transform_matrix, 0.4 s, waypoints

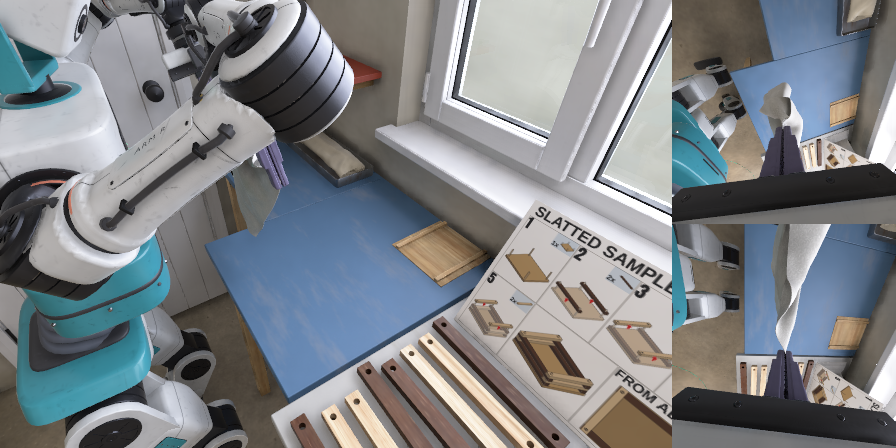R 355 -111 1089, 19 -18 -97, 98 0 19, 2. L 352 128 1098, 17 -37 -91, 98 -5 20, 2. Base. Camera 147 -648 1452, 40 66 -63, 85 -52 -1
right matrix: 0.036 0.982 0.185 0.355 0.984 -0.002 -0.181 -0.111 -0.177 0.189 -0.966 1.089; gripper: 0.002
left matrix: 0.119 0.979 0.168 0.352 0.926 -0.049 -0.374 0.128 -0.358 0.200 -0.912 1.098; gripper: 0.002
base: 0.000 0.000 0.000

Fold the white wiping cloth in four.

right matrix: 0.015 0.985 0.173 0.350 0.971 0.026 -0.237 -0.114 -0.238 0.171 -0.956 1.096; gripper: 0.000
left matrix: 0.070 0.983 0.172 0.349 0.923 0.002 -0.385 0.128 -0.378 0.185 -0.907 1.095; gripper: 0.000
